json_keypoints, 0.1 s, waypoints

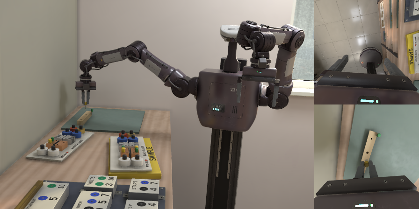R 16 -803 118, 0 0 -100, -60 80 0, 13. L 492 137 318, 0 0 -100, 0 -100 0, 110. Base. Camera 1749 155 560, -93 -29 -22, -30 95 5
{"right": {"points": [16.4, -803.3, 237.5, 25.9, -816.7, 117.5, 6.1, -790.1, 117.5]}, "left": {"points": [492.5, 136.5, 438.4, 492.4, 71.8, 318.3, 492.4, 201.8, 318.6]}, "base": [0.0, 0.0, 0.000]}

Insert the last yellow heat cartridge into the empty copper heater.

{"right": {"points": [39.6, -796.8, 246.5, 49.0, -808.1, 126.4, 30.3, -784.7, 126.5]}, "left": {"points": [493.1, 136.5, 438.2, 493.0, 71.7, 318.2, 493.1, 201.7, 318.3]}, "base": [0.1, 0.0, 0.000]}
